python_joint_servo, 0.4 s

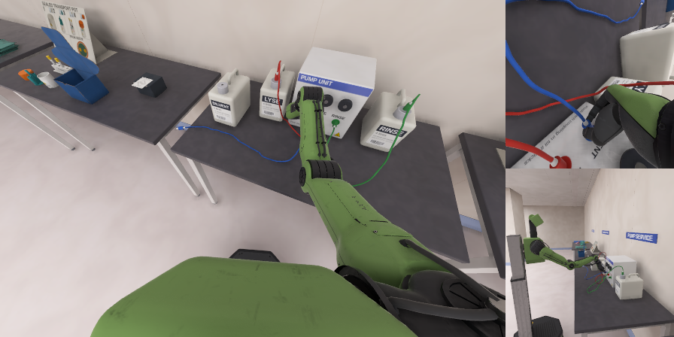R joints 50 -2 54 -68 -92, 751 -177 92, 51 -57 -64, 31 82 -48, 2, tips 14 34 123, 17 58 123, 7 45 63, -11 43 56. Torso joints 686. Base. Head 4 58. Camera 119 5 627, 53 4 -85, 7 -100 0
arm.servo_j([0.874, -0.036, 0.950, -1.185, -1.608])
arm.gripper.move(0.002)
arm.move_thumb(0.014, 0.034, 0.123)
arm.move_index(0.017, 0.058, 0.123)
arm.move_middle(0.007, 0.045, 0.063)
arm.move_ring(-0.011, 0.043, 0.056)
torso.move(0.686)
base.move(0.000, 0.000, 0.000)
head.move(0.071, 1.011)

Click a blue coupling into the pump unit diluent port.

arm.servo_j([0.876, -0.036, 0.947, -1.180, -1.609])
arm.gripper.move(0.000)
arm.move_thumb(0.023, 0.071, 0.103)
arm.move_index(0.023, 0.028, 0.106)
arm.move_middle(0.007, 0.045, 0.062)
